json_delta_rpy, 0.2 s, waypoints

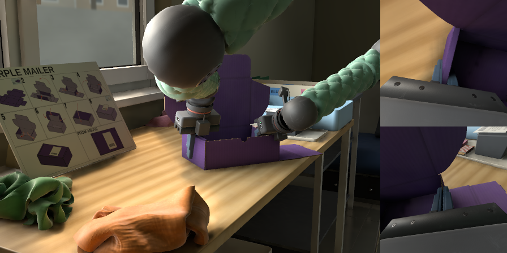R 564 172 62, 90 -12 -42, -13 -99 -1, 2. L 569 397 29, 28 -2 -96, -11 -99 -1, 8. Base. Camera -462 1002 338, 85 -49 -19, -50 -87 0

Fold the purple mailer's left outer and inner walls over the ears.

{"right": {"position": {"x": 0.3, "y": 0.6, "z": -5.3}, "rotation": {"roll": -0.3, "pitch": -0.4, "yaw": -0.1}, "grip": 0.05}, "left": {"position": {"x": -0.4, "y": 0.9, "z": -3.8}, "rotation": {"roll": -1.2, "pitch": -5.7, "yaw": -0.1}, "grip": 0.07}, "base": {"forward": 0.1, "left": 0.0, "turn_left": 0.0}}
